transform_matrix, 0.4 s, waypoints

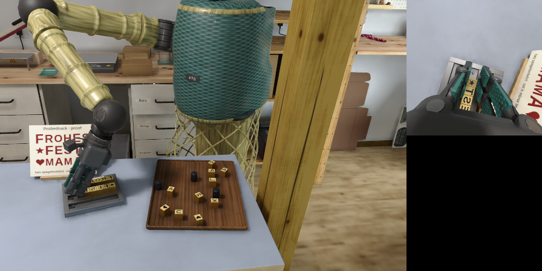R 783 -38 892, 40 -30 -87, -62 -79 -1, 21. Base. Camera 1269 607 1460, -79 -40 -47, -48 88 4
matrix: 0.680 -0.617 0.396 0.783 -0.539 -0.787 -0.300 -0.038 0.497 -0.009 -0.868 0.892; gripper: 0.021
base: 0.000 0.000 0.000

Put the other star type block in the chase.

matrix: 0.680 -0.617 0.396 0.782 -0.538 -0.787 -0.302 -0.038 0.498 -0.008 -0.867 0.890; gripper: 0.031
